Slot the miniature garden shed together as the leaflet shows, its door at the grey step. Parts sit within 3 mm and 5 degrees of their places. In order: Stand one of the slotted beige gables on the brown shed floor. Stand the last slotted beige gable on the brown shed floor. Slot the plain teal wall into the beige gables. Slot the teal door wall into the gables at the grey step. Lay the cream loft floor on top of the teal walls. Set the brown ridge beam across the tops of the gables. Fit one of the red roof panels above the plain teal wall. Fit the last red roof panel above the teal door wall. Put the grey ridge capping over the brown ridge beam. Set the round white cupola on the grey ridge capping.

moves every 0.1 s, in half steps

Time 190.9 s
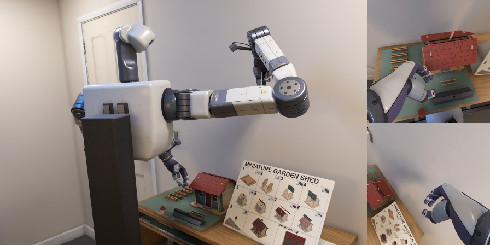C509 R578521569500600500539500592014t515532624i523561626m506561625r490540566l479539559e580524482 L490634610515584448442465427025t515473625i524433625m506433625r490460566l479461559e385580629

L513532396565526513500
L521538396563524511500e582550467
L526544399558522510500e591550459
L526548413549518508500e583546454
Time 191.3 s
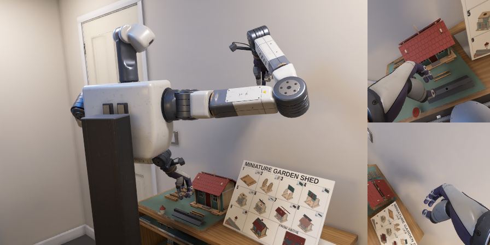C509 R578521569500600500539500592014t515532624i523561626m506561625r490540566l479539559e580524482 L493642591503599485432491428025t515473625i524433625m506433625r490460566l479461559e399589622

L520554431539514507500e567540454
L512550458526510504500
L505542478
L500526494504502501500
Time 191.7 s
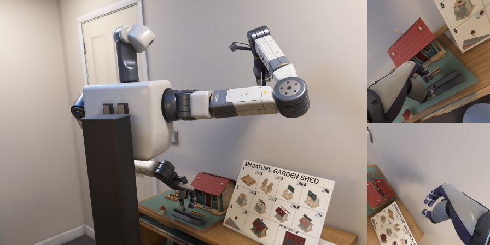C509 R578521569500600500539500592014t515532624i523561626m506561625r490540566l479539559e580524483 L495651584500600500428500431025t515473625i524433625m506433625r490460566l479461559e408596615

hold
L500502500
hold
hold
